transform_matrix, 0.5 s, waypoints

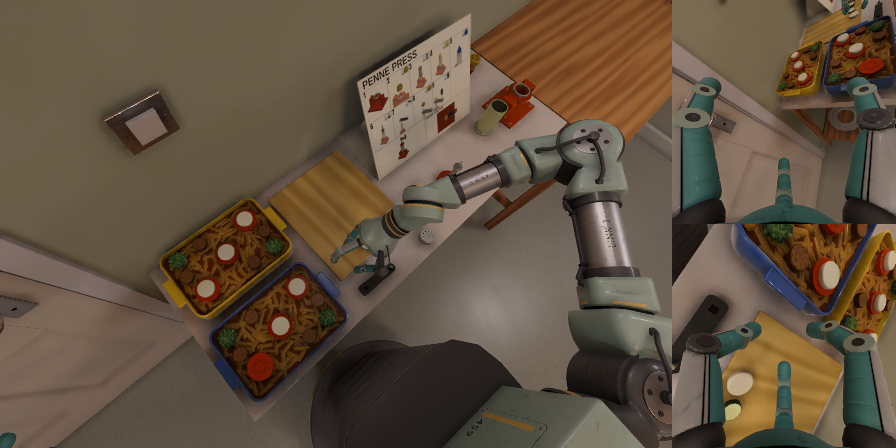R 459 -105 85, 16 54 -82, 95 14 28, 59, tips 0 -38 147, 32 19 147, -33 19 147. L 442 463 247, 57 -74 -34, -81 -58 -10, 142, tips 0 82 147, 71 -41 147, -71 -41 147. Base. Camera 331 96 840, 26 -28 -92, -61 -79 7
right matrix: -0.270 0.949 0.163 0.459 0.829 0.142 0.542 -0.105 0.491 0.281 -0.825 0.085; gripper: 0.059; thumb: 0.000 -0.038 0.147; index: 0.032 0.019 0.147; middle: -0.033 0.019 0.147
left matrix: 0.127 -0.808 0.575 0.442 -0.330 -0.581 -0.744 0.463 0.935 -0.095 -0.341 0.247; gripper: 0.142; thumb: 0.000 0.082 0.147; index: 0.071 -0.041 0.147; middle: -0.071 -0.041 0.147
base: 0.000 0.000 0.000

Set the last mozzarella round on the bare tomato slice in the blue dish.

right matrix: -0.239 0.958 0.159 0.471 0.869 0.137 0.476 -0.190 0.434 0.252 -0.865 0.060; thumb: 0.000 -0.037 0.147; index: 0.032 0.018 0.147
left matrix: 0.127 -0.808 0.575 0.442 -0.329 -0.581 -0.744 0.462 0.936 -0.095 -0.340 0.247
